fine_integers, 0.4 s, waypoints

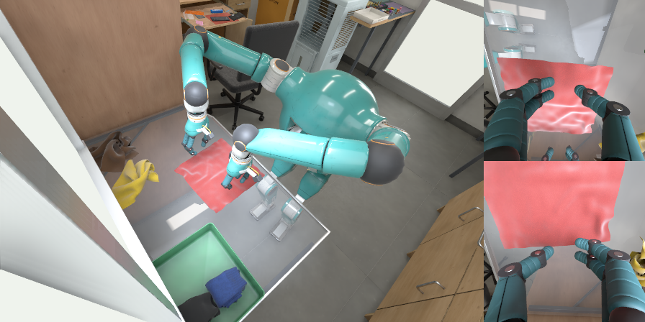R 471 -243 914, 0 0 -100, 100 3 0, 32, tips 0 -25 145, 12 24 146, -12 24 147. L 472 -41 915, -3 -7 -100, 100 1 -3, 30, tips 0 24 145, 12 -23 146, -12 -23 147. Base. Camera 814 227 1574, -50 -38 -78, -71 69 12
47131,-24315,91404,-21845,-22575,55,3178,0,-2501,14512,1152,2418,14643,-1151,2356,14658,47150,-4116,91513,21865,22153,-1106,3043,0,2441,14542,1152,-2291,14630,-1151,-2333,14653,0,0,0

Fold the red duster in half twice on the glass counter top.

45018,-24507,85961,-22090,-22322,68,3231,0,-2500,14509,1152,2384,14635,-1152,2391,14667,44609,-3974,85928,21953,22048,-1116,3230,0,2459,14581,1152,-2391,14630,-1152,-2391,14642,-3,4,1
